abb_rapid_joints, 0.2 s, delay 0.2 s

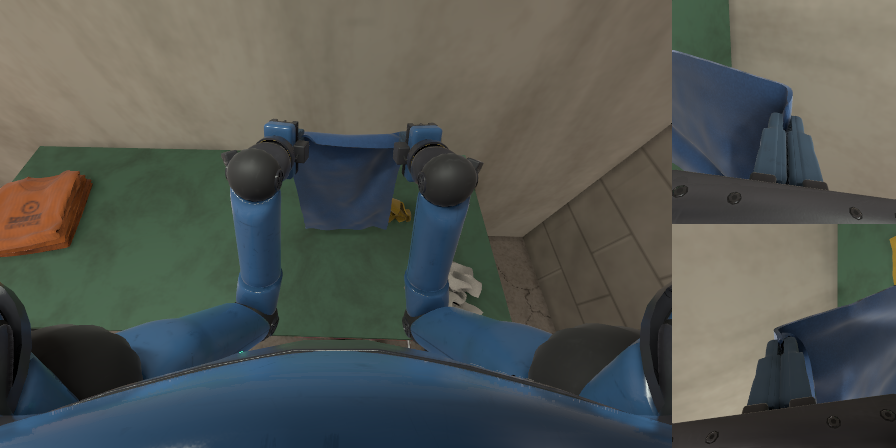R joints -12 14 146 -9 -98 -86, 540 -151 1339, 88 3 -47, -47 -2 -88, 3. L joints -20 16 142 -9 -96 -86, 546 83 1340, 87 -15 -47, 46 -8 88, 6. Torso joints 840. Base. Head 0 60. Camera 97 0 1749, 50 0 -87, 0 -100 0
T_ROB_R: MoveAbsJ [-12.3,13.7,145.6,-9.0,-97.5,-86.4], vmax, fine, tool0;
T_ROB_R: g_MoveTo 3.4;
T_ROB_L: MoveAbsJ [-20.1,15.8,141.9,-9.3,-95.9,-85.9], vmax, fine, tool0;
T_ROB_L: g_MoveTo 5.9;
Set_torso [840.2];
Set_base [0.0,0.0,0.0];
Set_head [-0.1,60.2];

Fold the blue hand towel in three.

T_ROB_R: MoveAbsJ [-13.4,13.8,145.5,-10.1,-97.5,-86.2], vmax, fine, tool0;
T_ROB_R: g_MoveTo 0.0;
T_ROB_L: MoveAbsJ [-19.1,15.5,142.3,-8.4,-95.9,-86.1], vmax, fine, tool0;
T_ROB_L: g_MoveTo 7.2;
Set_base [-0.6,9.6,-0.1];
